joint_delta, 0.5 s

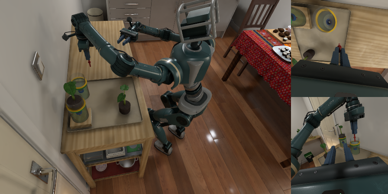R joints 77 1 -61 84 -56 39 -46, 385 243 266, -26 96 -1, 96 27 1, 26. L joints -22 125 34 74 -60 104 -129, 426 465 250, 1 -1 -100, 72 -70 1, 7. Torso joints 250. Base. Camera -292 881 870, 37 -52 -77, -76 -65 8

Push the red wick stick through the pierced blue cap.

R500500500499500501499500 L478472467379451510356493 B500500500
